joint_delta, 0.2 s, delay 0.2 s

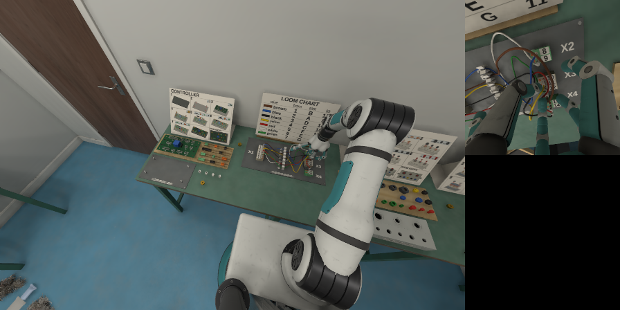R joints 10 53 85 0 42 148, 657 -104 944, 0 0 -100, -93 -37 0, 29, tips 0 -14 147, 59 -19 147, 20 28 147, -11 15 147, -110 -35 131. Torso joints 827. Base. Camera 12 204 1760, 53 14 -83, 25 -97 0

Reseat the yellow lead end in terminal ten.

R499517492500491501499i500500500m500500500r499500500l499500499 B500500500
